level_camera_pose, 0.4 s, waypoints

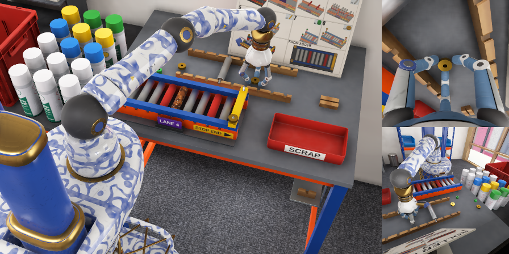R 219 1061 1157, -1 100 0, 97 1 24, 32, tips 0 -24 146, 20 12 146, -21 12 147. Base. Camera 1077, -1 75 66, 100 1 0
R555765539499600500597501524032t500500500i500500500m500500500 B500500500

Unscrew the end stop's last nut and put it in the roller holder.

R555762539499600500597501524039t500496501i502502500m498502500
